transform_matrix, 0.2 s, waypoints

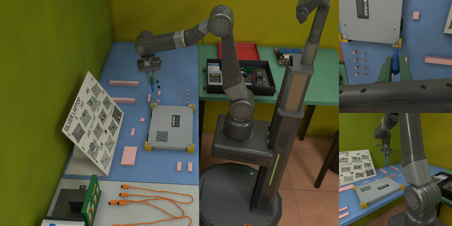R 509 -17 172, -12 5 -99, 94 33 -9, 13. Base. Camera 95 1314 1151, 18 -74 -65, -97 -24 0
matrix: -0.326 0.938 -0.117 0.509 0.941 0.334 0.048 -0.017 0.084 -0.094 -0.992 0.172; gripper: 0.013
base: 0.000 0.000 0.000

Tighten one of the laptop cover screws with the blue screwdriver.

matrix: 0.131 0.985 -0.113 0.507 0.991 -0.126 0.047 -0.016 0.032 -0.118 -0.992 0.172; gripper: 0.004
